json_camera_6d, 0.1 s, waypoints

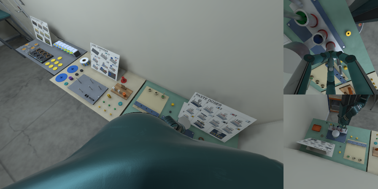R 209 268 677, 0 49 87, -100 -8 5, 7, tips 0 -11 152, 10 6 153, -12 7 153. Base. Camera 902, 0 -49 -87
{"arm": {"position": [0.209, 0.268, 0.677], "rotation": [-0.098, 0.868, -0.488, -0.995, -0.085, 0.049], "gripper": 0.007, "thumb": [0.000, -0.011, 0.152], "index": [0.010, 0.006, 0.153], "middle": [-0.012, 0.007, 0.153]}, "base": [0.000, 0.000, 0.000]}

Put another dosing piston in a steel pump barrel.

{"arm": {"position": [0.209, 0.263, 0.667], "rotation": [-0.111, 0.866, -0.487, -0.994, -0.097, 0.055], "gripper": 0.013, "thumb": [0.000, -0.015, 0.151], "index": [0.013, 0.007, 0.152], "middle": [-0.014, 0.008, 0.152]}, "base": [0.000, 0.000, 0.000]}
